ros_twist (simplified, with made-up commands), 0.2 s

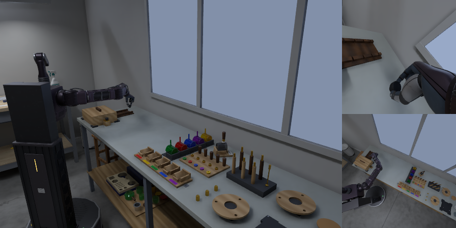R 645 -350 145, 0 0 -100, 93 -36 0, 12, tips 13 21 104, 13 55 105, 6 38 53, -9 36 47, -18 35 43. Base. Camera -1360 -1037 732, 94 15 -31, 15 -99 -2

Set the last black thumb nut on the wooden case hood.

twist: {linear: {x: 0.002, y: 0.001, z: -0.001}, angular: {x: 0.00, y: 0.00, z: 0.00}}
gripper: {position: 0.000}
thumb: {thumb_x: 0.000, thumb_y: 0.000, thumb_z: 0.000}
index: {index_x: 0.000, index_y: 0.000, index_z: 0.000}
middle: {middle_x: 0.000, middle_y: 0.000, middle_z: 0.000}
ring: {ring_x: 0.000, ring_y: 0.000, ring_z: 0.000}
little: {little_x: 0.000, little_y: 0.000, little_z: 0.000}
cmd_vel: {linear: {x: 0.077, y: 0.298}, angular: {z: 0.20}}
